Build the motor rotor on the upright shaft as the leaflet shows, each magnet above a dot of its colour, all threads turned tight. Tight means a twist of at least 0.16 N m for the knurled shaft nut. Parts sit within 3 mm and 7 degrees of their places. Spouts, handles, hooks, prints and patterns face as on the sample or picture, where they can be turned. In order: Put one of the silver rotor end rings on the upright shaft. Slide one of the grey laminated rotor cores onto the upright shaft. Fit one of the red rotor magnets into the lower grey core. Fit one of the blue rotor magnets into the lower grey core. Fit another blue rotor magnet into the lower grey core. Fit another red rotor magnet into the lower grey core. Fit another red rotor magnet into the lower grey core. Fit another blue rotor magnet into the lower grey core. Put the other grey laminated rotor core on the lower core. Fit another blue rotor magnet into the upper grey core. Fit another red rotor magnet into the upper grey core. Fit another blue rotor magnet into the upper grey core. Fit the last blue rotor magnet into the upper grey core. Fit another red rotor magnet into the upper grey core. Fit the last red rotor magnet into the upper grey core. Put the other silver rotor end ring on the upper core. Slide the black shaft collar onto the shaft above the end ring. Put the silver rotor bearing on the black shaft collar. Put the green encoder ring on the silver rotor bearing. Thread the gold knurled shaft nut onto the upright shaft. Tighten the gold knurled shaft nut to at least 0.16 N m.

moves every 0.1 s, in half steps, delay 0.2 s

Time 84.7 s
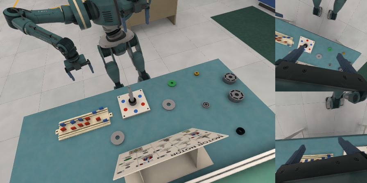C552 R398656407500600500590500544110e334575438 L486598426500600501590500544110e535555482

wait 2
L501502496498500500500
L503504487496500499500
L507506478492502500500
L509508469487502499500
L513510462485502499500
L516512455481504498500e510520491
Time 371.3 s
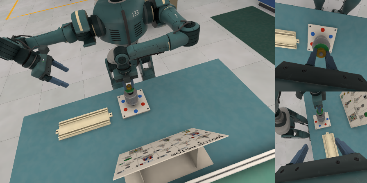C552 R408613362548586515529501404091e339597407 L470654375501600501599499514028e543593394

L500500500500522500500
L500500500500522502500
L500500500500532500500
L500500500500552500500
L500500500500564502500
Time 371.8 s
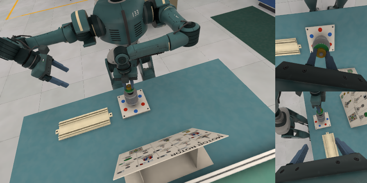C552 R408613362548586515529501404091e339597407 L470654375501600501599499485028e542594394

L500500500500568500500
L500500500500570500500
L500500500500568502500
L500500500500558500500
L500500500500540500500
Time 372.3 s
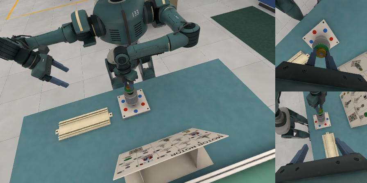C552 R408613362548586515529501404091e339597407 L470654375501600501575500433028e543595394

L500500500500528502500
L500500500500522500500
L502500500500522500500
L502500500500522502500
L502500500500518500500
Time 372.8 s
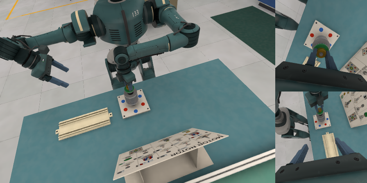C552 R408613362548586515529501404091e339597407 L470654375501600501552500415028e543595394

hold
hold
L502500500500498500510
hold
hold
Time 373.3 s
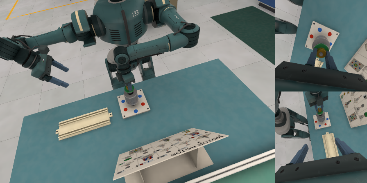C552 R408613362548586515529501404091e339597407 L470654375501600501545500411033e543595394

hold
L498500500500496500500
L498500500500470500500e502492501
L500500500500440500500
L500498500500418500500
